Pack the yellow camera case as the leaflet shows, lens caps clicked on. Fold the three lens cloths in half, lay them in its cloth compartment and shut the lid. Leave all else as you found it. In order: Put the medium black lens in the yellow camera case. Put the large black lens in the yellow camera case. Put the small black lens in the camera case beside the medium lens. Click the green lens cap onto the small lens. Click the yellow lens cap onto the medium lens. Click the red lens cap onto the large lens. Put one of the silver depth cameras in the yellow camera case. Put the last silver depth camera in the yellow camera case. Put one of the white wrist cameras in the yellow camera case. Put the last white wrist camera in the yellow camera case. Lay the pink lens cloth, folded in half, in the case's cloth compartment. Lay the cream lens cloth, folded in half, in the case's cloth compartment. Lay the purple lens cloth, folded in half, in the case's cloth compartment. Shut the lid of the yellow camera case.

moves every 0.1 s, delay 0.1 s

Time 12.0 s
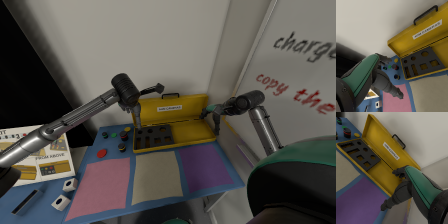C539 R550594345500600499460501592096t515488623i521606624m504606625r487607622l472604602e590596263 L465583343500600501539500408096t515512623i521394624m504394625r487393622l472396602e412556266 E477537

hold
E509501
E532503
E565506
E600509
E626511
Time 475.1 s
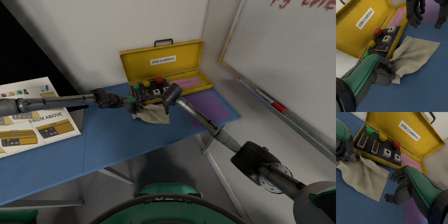C552 R498617346500600498498502600046t515516624i521577625m504578625r487578622l472580610e565588272 L452624347511599495460500408000t517454621i521441625m504452626r487453622l473451610e387538272 E500546

R495517500 L497496500496504490500
R496517500501501500500 L497496500496503490500
R496517500 L498496500496503490500
R496518500 L499498500497502493500
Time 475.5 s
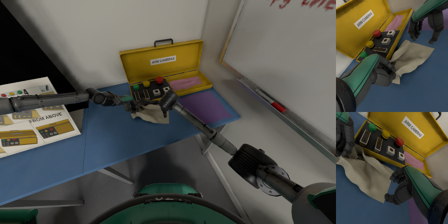C552 R496625346500600499499501600046t515516624i521577625m504577625r487578622l472580610e563590270 L451623347526596488455501411000t517454621i521441625m504452626r487453622l473451610e386538270 E500546

R497517500
R498514500
R499510500500500500500e501499500
R500508500 L500499499
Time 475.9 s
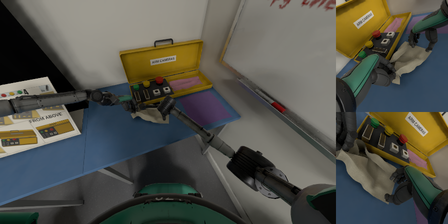C552 R494631346500600499499501600046t515516624i521577625m504577625r487578622l472580610e562591269 L451623347528595487455501411000t517454621i521441625m504452626r487453622l473451610e386539270 E500546

R500508500
R500509500
R500507500
R501504500
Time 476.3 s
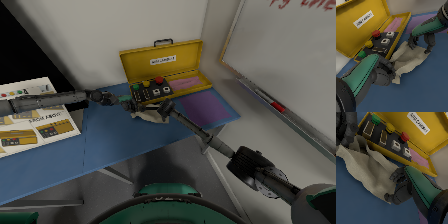C552 R494634347500600499499501600046t515516624i521577625m504577625r487578622l472580610e562591269 L451623347528595487455501411000t517454621i521441625m504452626r487453622l473451610e386539270 E500546

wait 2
Rm501501500
L501500501
R500504499m501501501 L502501501
Rm500501501 L503501501
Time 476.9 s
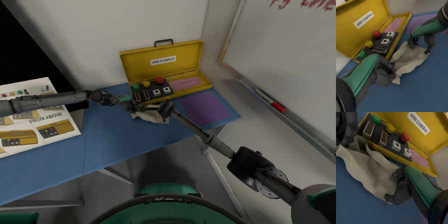C552 R495634347500600499499501600046t515516624i521577625m504577625r487578622l472580610e562591269 L451623347528595487455501411000t517454621i521441625m504452626r487453622l473451610e386539270 E500546

L503501500
R500505500 L502501501
Rm500502501
Rt501500501
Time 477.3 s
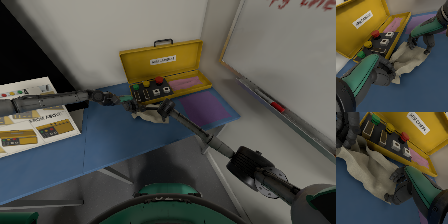C552 R494634347500600499499501600046t515516624i521577625m504577625r487578622l472580610e562591269 L453623347528595487455501411000t517454621i521441625m504452626r487453622l473451610e386539271 E500546

Rt501501501
L500500500
R501505499t500505500i500496500m500496500r500495500l500496500
hold
Rt500506499i500496500m500495500r500495500
Ri500496500r500494500l500496500
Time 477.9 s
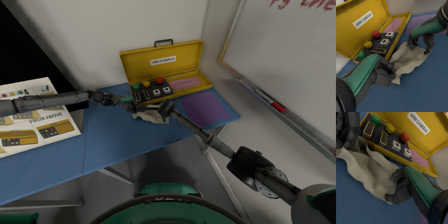C552 R494634347500600499499501600044t515516625i521574625m504576625r487575622l472577610e562591269 L453623347528595487455501411000t517454621i521441625m504452626r487453622l473451610e387539271 E500546

Rt500501499i500496500m500498500r500494500l500496500
Ri500496500m501500500r500494500l500496500
Ri500496500r500494500l500495500
Ri500496500r500494500l500495500
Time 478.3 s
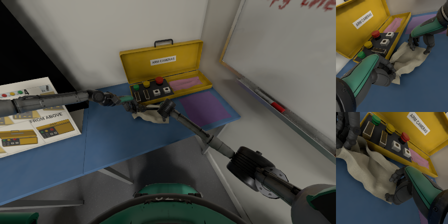C552 R494634347500600499499501600040t515517624i521570625m504575625r487568622l472573610e562591269 L453623347528595487455501411000t517454621i521441625m504452626r487453622l473451610e387539271 E500546

Ri500496500r500494500l500495500
Ri500495500r500494500l500495500
Ri500495500r500494500l500494500
Rt500505500i500497499m500499500r500506500l500501500
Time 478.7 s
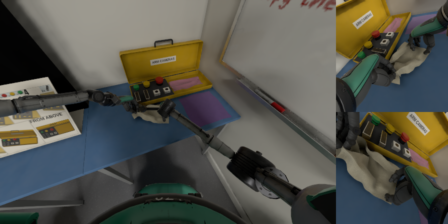C552 R494634347500600500499500600040t515517624i521569626m504575625r487561622l472567610e562591269 L453623347528595487455501411000t517454621i521441625m504452626r487453622l473451610e387539271 E500546

Rt501514498i499493498m500497499r500507500
Rt502522496i499488497m500494499
Rt502524495i499488497m500493499l501501500
Rt502519495i500492498m500493499r500499500l501498500
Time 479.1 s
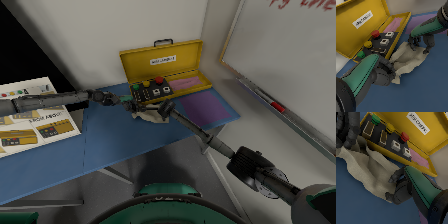C552 R494634347500600499499501600029t515524623i521562624m505574624r487566622l472568610e562591269 L453623347528595487455501411000t517454621i521441625m504452626r487453622l473451610e387539271 E500546

Rt501510497i500494498m500491499r500496499l500496500
Ri500496499r500495499l500495500
Rt500505499i500495499m500492499
Rt500506499i500494499m500494500r500497500l500497500
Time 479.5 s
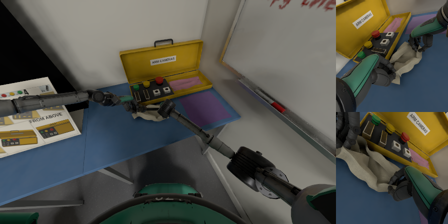C552 R495635347500600500498500600006t517541619i520555623m505569624r487563621l472564610e562591269 L453623347528595487455501411000t517454621i521441625m504452626r487453622l473451610e387539271 E500546

Rt500507498i500493498m500494499r500497500l500497500
Rt500508498i500492498m500494500r500497500l500497500
Ri500491497r500497500l500497500
R500500498t501509497m500495500r500497500
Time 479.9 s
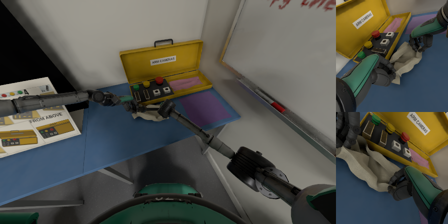C552 R495635347500600499499501600004t517541620i521555624m505564624r487559621l472560610e562591269 L453623347528595487455501411000t517454621i521441625m504452626r487453622l473451610e387539271 E500546

R501495498t501510496i499490497m500494499r500497500l500497500
R501491498
R501488499t501511496i499489497m500497499r500498500l500497500
R500488499t501512495i499489496m500497499r500497500
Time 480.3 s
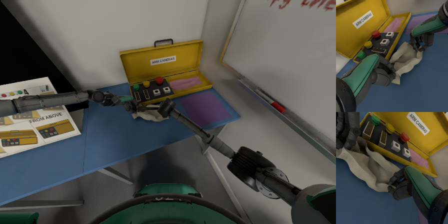C552 R495632346500600499499501600000t516541621i521554624m505559623r487555621l472557610e562591269 L453623347528595487455501411000t517454621i521441625m504452626r487453622l473451610e387539271 E500546

R500488500t501513495i499488496m500497500l500498500
R501488500l500498500
R501489499t501514495r500499500
R501493499i499487495m500497499r500498500l500498500
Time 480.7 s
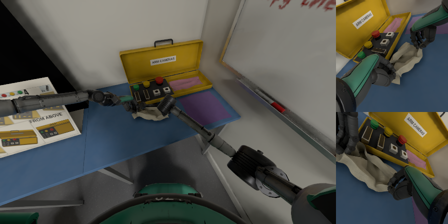C552 R495628346500600499499501600000t516541622i521553625m505557624r487553621l472555610e562590270 L453623347528595487455501411000t517454621i521441625m504452626r487453622l473451610e387539271 E500546

R500496500t501515494
Rt501515494i499486495m500496499r500498500l500498500
Rt501516494
Rr500499500
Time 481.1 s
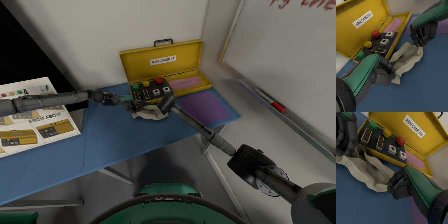C552 R495626346500600499499501600000t516541622i522553626m504557624r487551621l472553610e562590270 L453623347528595487455501411000t517454621i521441625m504452626r487453622l473451610e387539271 E500546

Rt502516494m500496499r500499500l501499500
Ri497486494r500498500
Rt503515494i497485494l500499500
Rl500499499
Rm500496499
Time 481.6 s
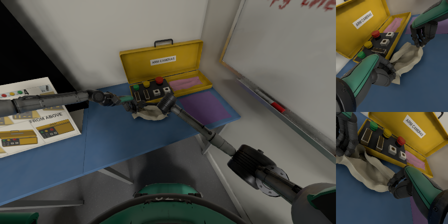C552 R495626346500600499499501600000t514543622i522553626m504555624r487549621l472551610e562590270 L453623347528595487455501411000t517454621i521441625m504452626r487453622l473451610e387539271 E500546

Ri498484494r500499500l500499500
Rt503516493
Rm500496498l500499500
Rt503517493m500495498
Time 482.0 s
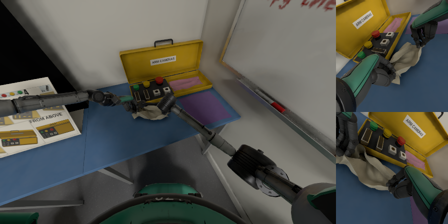C552 R495626346500600499499501600000t514544622i525548625m504555625r487548621l472550609e562590270 L453623347528595487455501411000t517454621i521441625m504452626r487453622l473451610e387539271 E500546

hold
hold
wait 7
R502493498501500500500 L502493497501501501500t500488495e499492500
R505486496502500500500t504516494 L503486495503501502500i500510496
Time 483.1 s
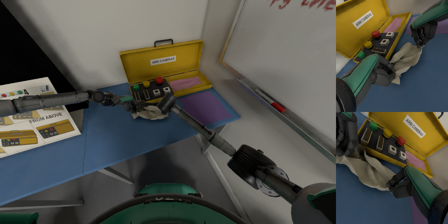C552 R495626346500600499499501600000t513544622i526548625m504555625r487547621l472549609e562590270 L453623347528595487455501411000t517454621i521441625m504452626r487453622l473451610e387539271 E500546

R507483495503501500500t504515494i494489495 L504483493504501503500
R506483495503501500500 L504484492504501503500t500489496
R506483495503501500500 L504484493503501503500i499510497
R506483495503501500500 L503483493503501503500
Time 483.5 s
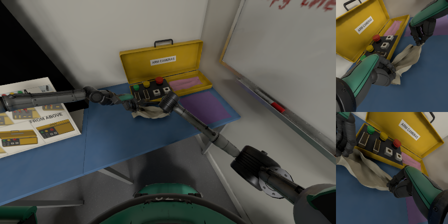C552 R497620345500600502499497600000t512545622i522549625m503555625r487547621l472549609e565590269 L454617345524597491453504412000t517454621i521441625m505452626r487453622l473451610e385534269 E500546

R506483495503501500500i498487494 L504484493503501503500m500507496
R506483495503500499500e507497502 L504484493504501503500
R506483495503500499500e508497502 L504484493504502503500
R505483495503501500500i496488495 L505483493503502502500
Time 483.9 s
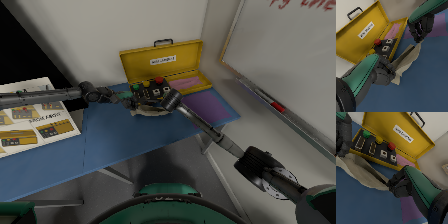C552 R500613343500600507500493600000t512545622i524549625m503556625r487547621l472549609e568590269 L456611342520598496452506413000t517454622i521441625m504452626r487453622l473451610e383532266 E500546

R505483496502501500500 L504484493503501502500
R506483496502501500500 L504483493504501503500
R506483496503501500500 L504483493504501503500
R506484495503501500500 L505485493503501502500
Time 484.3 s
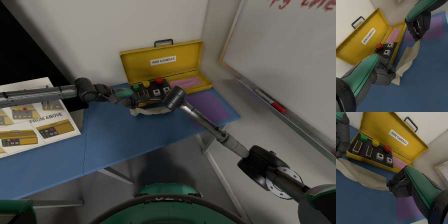C552 R502605341500599511501489599000t512545622i523549625m503555625r487547621l472549609e570589269 L457604339516599501450509414000t517454622i521441625m503452626r487453622l473451610e381530262 E500546

R504490497 L503491496
hold
R500500500
L500500500
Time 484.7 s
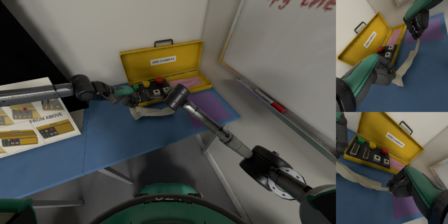C552 R504601340500599514502486599000t512545622i523549625m503555625r487547621l472549609e571589269 L458600338515599503449511415000t517454622i521441625m503452626r487453622l473451610e380529261 E500546

hold
hold
hold
hold
R504490500503500500500 L503490499503499501500
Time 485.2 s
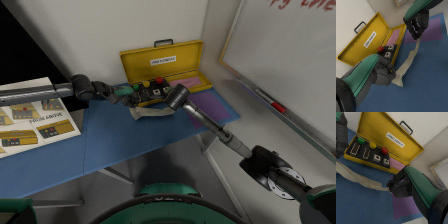C552 R504601340500599514502486599000t512545622i523549625m503555625r487547621l472549609e571589269 L459600337515599503449510415000t517454622i521441625m503452626r487453622l473451610e380529261 E500546

R508480500505501500500 L507480497506499501500
R511474500505501500500 L510475496508498500500
R510474500505501500500 L509476496507498500500
R510475500505501499500 L509476497507498500500
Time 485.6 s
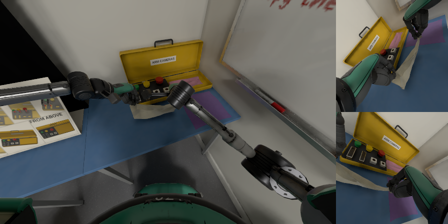C552 R506595340500598519503481598000t512545622i523549625m503555625r487547621l472549609e573588270 L461593337514598510450516415000t517454622i521441625m503452626r487453622l473451610e379529259 E500546

R510476500505501499500e508493505 L509477497507498500500
R512477500505502500500e509493505 L511478497507498500500
R514478500506502500500 L513479497507499500500
R517482501505502500500 L516482497506499499500e503495506
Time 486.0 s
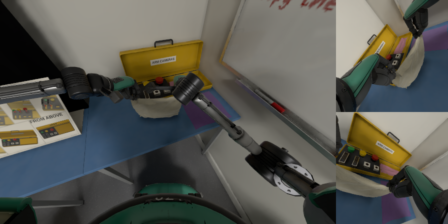C552 R511584341501597526505474596000t512545622i523549625m503555625r487547621l472549609e576586271 L465584336513597521453525415000t517454622i521441625m503452626r487453622l473451610e378528258 E500546

R520485502505502499500 L520485497505499498500
R523488502505502499500 L523488497505499497500
R525488502505502500500 L525489498505498497500
R526489501505502500500 L526490497505498497500
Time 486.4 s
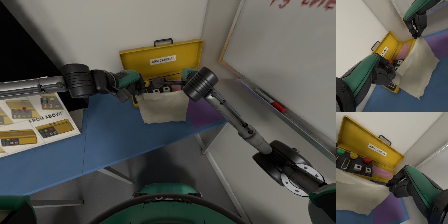C552 R519577342503594534507466594000t512545622i523549625m503555625r487547621l472549609e582584270 L473577335515595529455532417000t517454622i521441625m503453626r487453622l473451610e380526261 E500546

R526489501505503499500 L526490497505499497500
R525489502504503499500 L525490497505499497500
R523489502504502499500 L523490498504499498500
R515494501e514494493 L515494499503499499500
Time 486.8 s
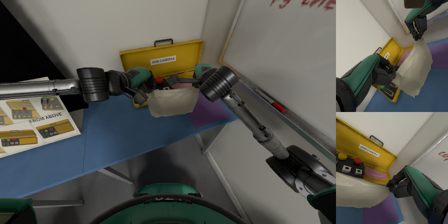C552 R530572343504592540510460591000t512544622i523549625m503555625r487547621l472549609e589583267 L483572334518592536458540419000t517454622i521441625m503453626r487453622l473451610e385527269 E500546

R506498500e507496497
hold
L499500499
hold
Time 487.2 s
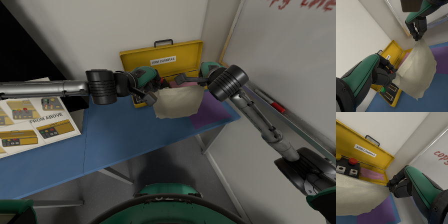C552 R534571343505591542511458590000t512544622i523549625m503555625r487547621l472549609e592582265 L487571334519591538459542419000t517454622i521441625m503453626r487453622l473451610e387527272 E500546

hold
hold
hold
hold
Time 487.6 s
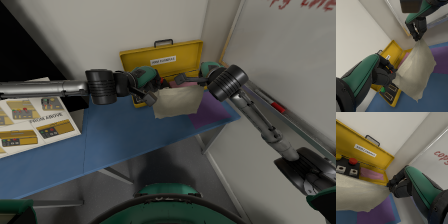C552 R534571343505591542511458590000t512544622i523549625m503555625r487547621l472549609e592582265 L487571334519591538459542419000t517454622i521441625m503453626r487453622l473451610e387527272 E500546

hold
hold
hold
hold
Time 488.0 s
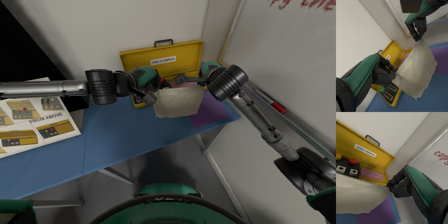C552 R534571343505591542511458590000t512544622i523549625m503555625r487547621l472549609e592582265 L487571334519591538459542419000t517454622i521441625m503453626r487453622l473451610e387527272 E500546

hold
hold
hold
hold
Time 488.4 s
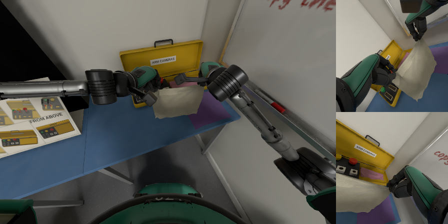C552 R534571343505591542511458590000t512544622i523549625m503555625r487547621l472549609e592582265 L487571334519591538459542419000t517454622i521441625m503453626r487453622l473451610e387527272 E500546

hold
hold
hold
hold
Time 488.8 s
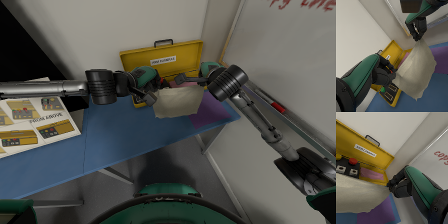C552 R534571343505591542511458590000t512544622i523549625m503555625r487547621l472549609e592582265 L487571334519591538459542419000t517454622i521441625m503453626r487453622l473451610e387527272 E500546

hold
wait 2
Re492509496
Re480519491
Re471525487
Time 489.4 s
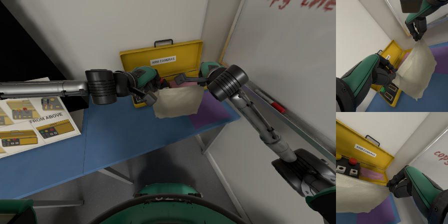C552 R534571343505591542511458590000t512544622i523549625m503555625r487547621l472549609e591583265 L487571334519591538459542419000t517454622i521441625m503453626r487453622l473451610e387527272 E500546

Re466525486
R501500500501501500500e464523485
Re462521485
Re461517485
